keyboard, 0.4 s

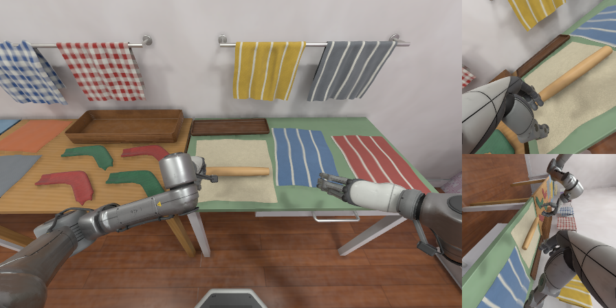R 336 448 294, 10 65 75, -98 -4 17, 104, tips 9 -10 133, 25 112 135, 6 113 135, -11 113 131. L -114 532 378, -1 100 2, 0 2 -100, 39, tips 14 -23 134, 25 -78 135, 6 -79 135, -11 -78 131. Base. Head 0 46. Camera 1426, 0 72 70, 100 0 0

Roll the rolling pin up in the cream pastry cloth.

R> d14 f24 w41 k1 e29 j23
